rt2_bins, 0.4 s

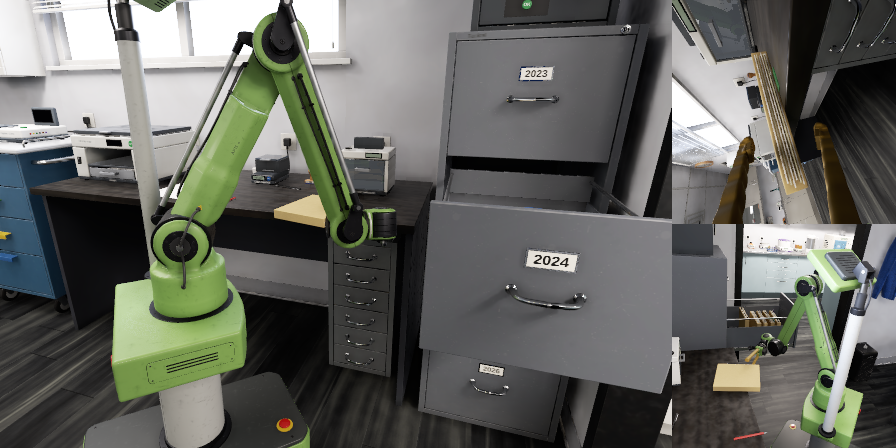R 513 119 775, -7 98 -21, 1 -21 -98, 89. Camera -35 -970 1171, 43 84 -32, 89 -45 0

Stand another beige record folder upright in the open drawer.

0 114 156 128 129 127 134 18
